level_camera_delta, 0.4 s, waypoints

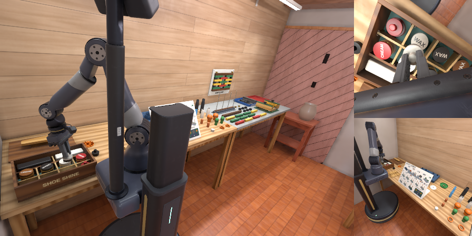R -458 552 718, 16 99 1, -1 1 -100, 15. Base. Camera 688, 5 39 92, 99 -12 0

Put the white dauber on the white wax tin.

R505503486499496500495 B500500500
